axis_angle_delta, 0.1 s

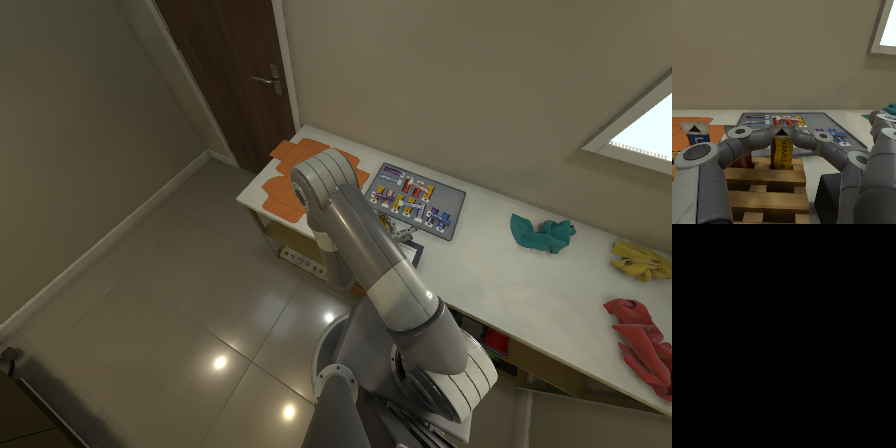R 475 202 946, 98 -21 -1, -21 -98 0, 23, tips 0 -26 158, 30 113 166, 0 20 160, -30 115 165. Base. Camera 1 184 1658, 45 21 -87, 41 -91 0

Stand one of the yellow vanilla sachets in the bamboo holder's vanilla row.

position: -0.1 -0.1 -0.3; rotation: -0.50 0.71 -0.49 0.2; gripper: 1.9; thumb: 0.0 0.2 -0.1; middle: 0.0 -0.2 -0.1; ring: 0.0 0.3 -0.2
base: 0.0 0.0 0.0
